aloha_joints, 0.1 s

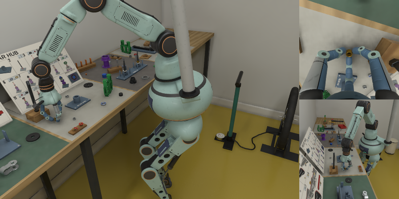R joints -16 40 92 -4 39 69, 499 153 816, 0 0 -100, 64 -77 0, 20, tips 0 -18 147, 15 9 146, -16 9 147. Torso joints 250. Base. Camera 106 1101 1428, -4 -86 -50, -100 7 -4
[-0.282, 0.697, 1.611, -0.069, 0.688, 1.210, 0.14, 0.000, -0.018, 0.147, 0.015, 0.009, 0.146, -0.016, 0.009, 0.147, 0.250, 0.000, 0.000, 0.000]

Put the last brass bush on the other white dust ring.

[-0.282, 0.696, 1.611, -0.069, 0.688, 1.209, 0.08, 0.000, -0.013, 0.147, 0.011, 0.006, 0.146, -0.011, 0.006, 0.147, 0.250, 0.000, 0.000, 0.000]
